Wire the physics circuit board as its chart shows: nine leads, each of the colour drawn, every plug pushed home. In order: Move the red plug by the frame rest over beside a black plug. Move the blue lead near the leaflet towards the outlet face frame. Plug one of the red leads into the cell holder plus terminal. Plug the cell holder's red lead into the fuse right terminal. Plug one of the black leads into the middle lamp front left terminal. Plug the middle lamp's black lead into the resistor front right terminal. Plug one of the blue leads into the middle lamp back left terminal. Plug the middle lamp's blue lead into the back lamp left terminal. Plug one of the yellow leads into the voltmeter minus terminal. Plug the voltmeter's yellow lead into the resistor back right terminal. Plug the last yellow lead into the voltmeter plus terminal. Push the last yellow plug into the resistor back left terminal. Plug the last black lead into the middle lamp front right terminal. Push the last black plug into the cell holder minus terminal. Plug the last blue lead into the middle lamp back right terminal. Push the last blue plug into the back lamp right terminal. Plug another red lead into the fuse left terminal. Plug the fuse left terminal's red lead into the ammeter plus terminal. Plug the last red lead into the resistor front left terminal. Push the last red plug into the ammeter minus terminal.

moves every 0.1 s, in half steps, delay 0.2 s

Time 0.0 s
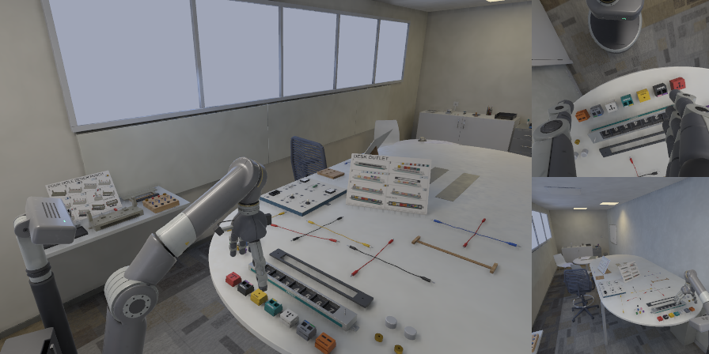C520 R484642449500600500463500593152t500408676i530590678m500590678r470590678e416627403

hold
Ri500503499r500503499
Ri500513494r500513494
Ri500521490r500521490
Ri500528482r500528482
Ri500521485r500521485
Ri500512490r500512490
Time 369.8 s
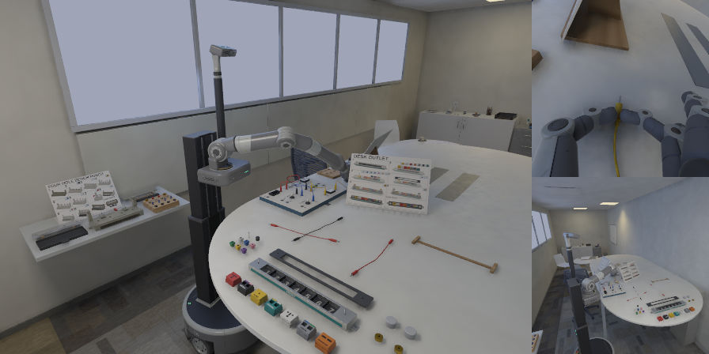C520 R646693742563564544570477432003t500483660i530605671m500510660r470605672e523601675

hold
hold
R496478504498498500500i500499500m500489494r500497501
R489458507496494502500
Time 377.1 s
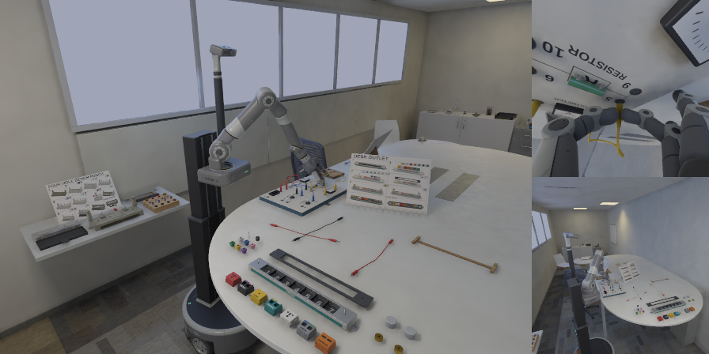C520 R585687727559580491518498598003t500485658i530595677m500511661r470595677e497551700

hold
hold
hold
R500504498t500508496m500486492
R500502498t500501500m500499500
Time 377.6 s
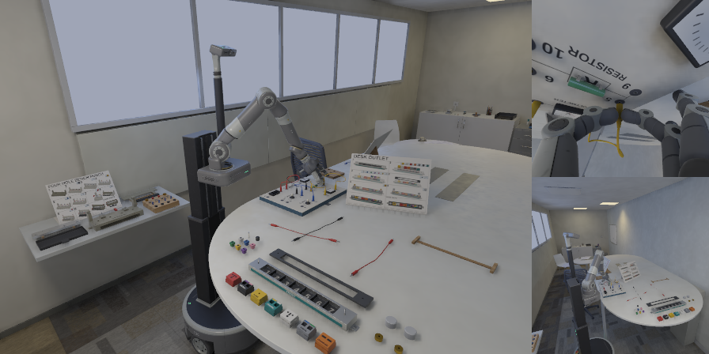C520 R585687727559580491518498598004t500484658i530595677m500511661r470595677e497551700

R500498498503500510500t500498500m500501500e499500488
R502496498506500519500t500497500m500503500e500500472
R504492496506498523500t500495500m500505500e504504458
R502490498506498523500t500493500i500508496m500508500r500509496e508510451
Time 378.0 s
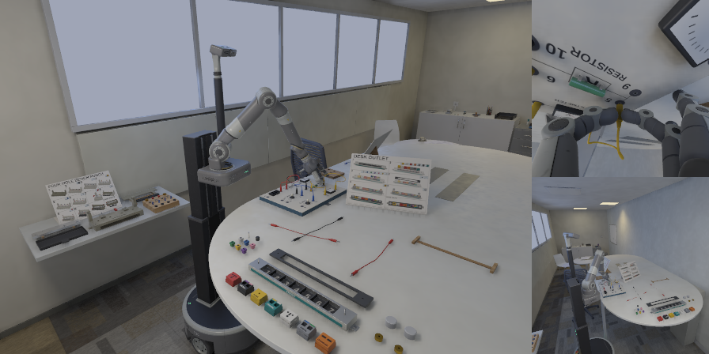C520 R585687727555583492518498598004t500484659i530595677m500512661r470595677e497551699

R504490500508500525500t500496499i500517491m500506499r500517491e513516447
R504492500509500529500t500498499i500521487r500518489e519526441
R506490501509498531500i500519487m500501499r500515490e523536440
R506490499509498531500i500513489r500513491
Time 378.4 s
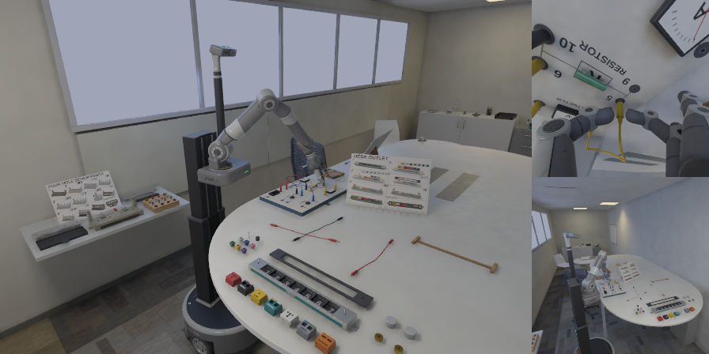C520 R585685727539592496518496598017t500478658i530606671m500519661r470605671e499553689

R510494497513498539500i500509492r500512491
R514498497516498548500t500503500i500506495m500497500r500509493
R510502499511500535500t500505500m500495500
R504502500505500514500m500495500
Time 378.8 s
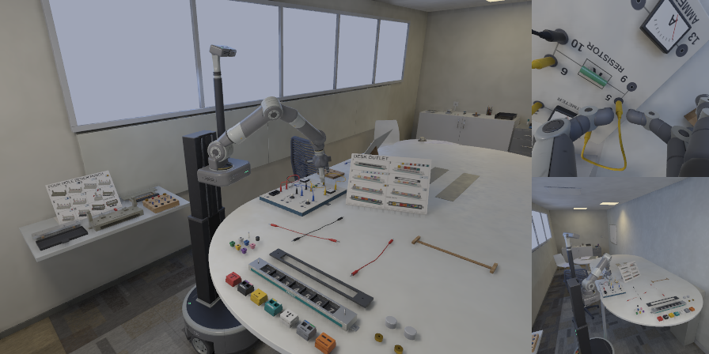C520 R586683727513599505518493598018t500478658i530622659m500519660r470621660e505562678

Rt500504500m500495500
Rt500504500m500495500
Rm500495500
Rt500499500m500495500
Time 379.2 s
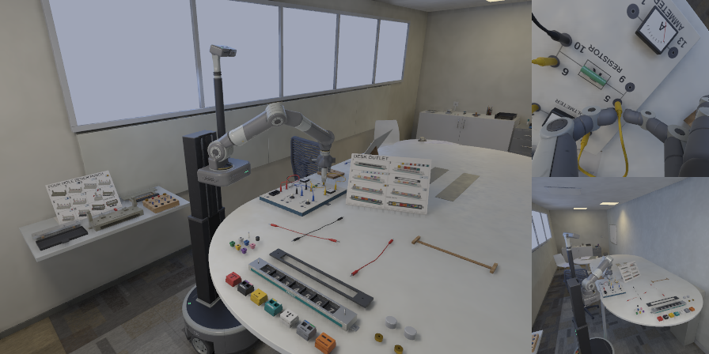C520 R586683727502600509518491598007t500483658i530625657m500514660r470623658e510570675

Rt500500499m500497498
Rt500503499i500498502m500494497r500499501
R500504500i500496503r500497502
R500504500i500496504r500497503
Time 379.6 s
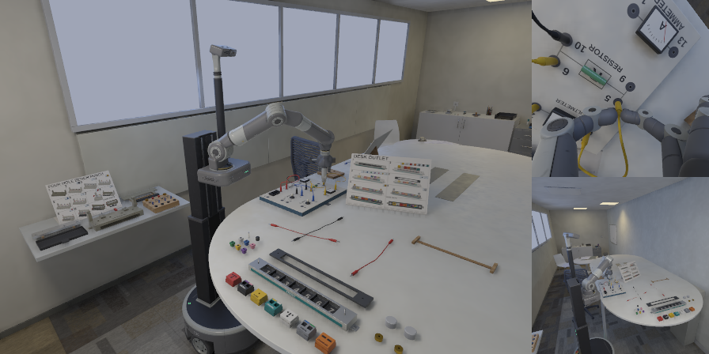C520 R587683727502600509519491598003t500483658i530625657m500510660r470623658e510570675

R500508502t500503499i500497503r500497502
R500510502i500495504r500495504
R498514500t500503499i500497502m500494497
R498518500r500494504
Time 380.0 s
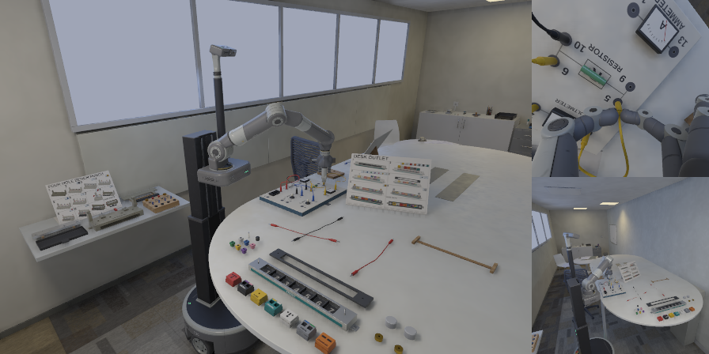C520 R587684727502600509519491598002t500485657i530621660m500510660r470620661e510570676

R500522500t500504499i500502499m500493497r500495503
R500524500i500503498m500492497r500495503
R500520500t500505499i500502498m500491496r500495503
R500522500r500495503
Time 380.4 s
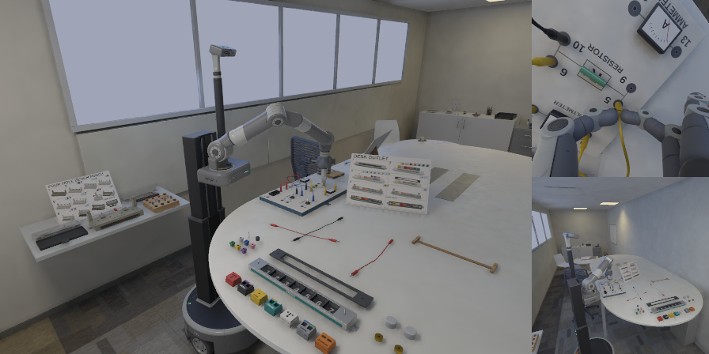C520 R587685727502600508519491598002t500485656i530614666m500510659r470613666e511571676

Ri500498501m500490496r500495504
Rt500506499i500494504m500489496r500495503
Ri500492505m500488495r500495503
Ri500492505r500495503
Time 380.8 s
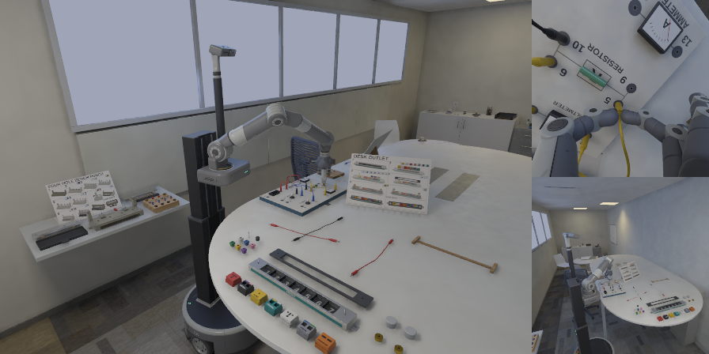C520 R587685727502600508519491598002t500485656i530614665m500510658r470608670e511571676

Rt500507498i500494504m500487494r500496502
R500516500t500505499i500501500m500490496r500502499
R500510500t500501501i500510493m500498499r500513492
R498506502t500493502i500514490m500508501r500519487
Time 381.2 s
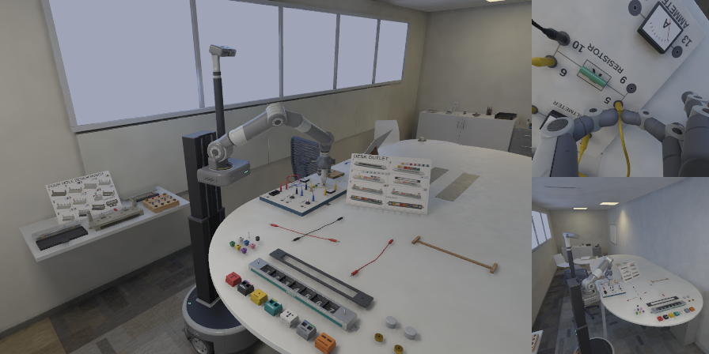C520 R587685727502600508519491598002t500485656i530606671m500510658r470602673e511571676

R494502501t500492502i500513490m500511501r500518487
R480496504t500490503i500511491m500512502r500512490
R465488505t500491503m500506501
R457478508t500497501m500501500
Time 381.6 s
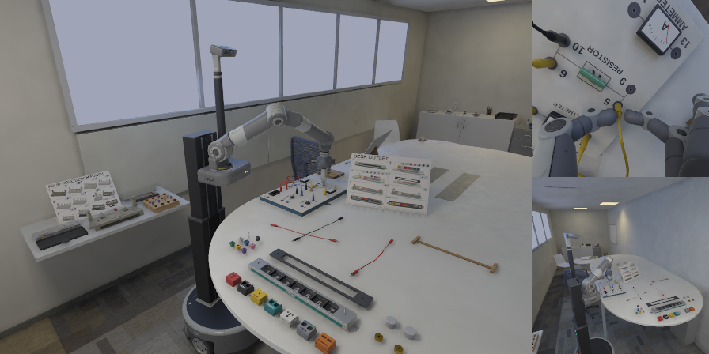C520 R585685727502600508519491598013t500481657i530619661m500518659r470620661e510570676

R455472508m500499500r500501499
R469462505t500502500
R488450501500502502500
R498428498502512500500t500501500e470468495
